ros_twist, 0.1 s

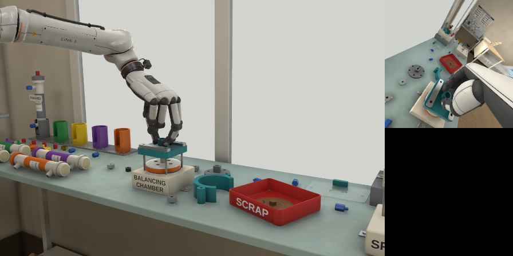R 541 -355 140, 0 0 -100, -13 -99 0, 17, tips 22 47 177, 34 85 178, 9 85 178, -14 61 79, -31 60 72. Camera -392 -882 375, 89 41 -19, 42 -91 -1

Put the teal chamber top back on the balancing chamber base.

twist: {linear: {x: 0.005, y: 0.002, z: -0.031}, angular: {x: 0.00, y: 0.00, z: 0.00}}
gripper: {position: 0.002}
thumb: {thumb_x: 0.000, thumb_y: 0.000, thumb_z: 0.000}
index: {index_x: 0.000, index_y: 0.000, index_z: 0.000}
middle: {middle_x: 0.000, middle_y: 0.000, middle_z: 0.000}
ring: {ring_x: 0.000, ring_y: 0.000, ring_z: 0.000}
little: {little_x: 0.000, little_y: 0.000, little_z: 0.000}
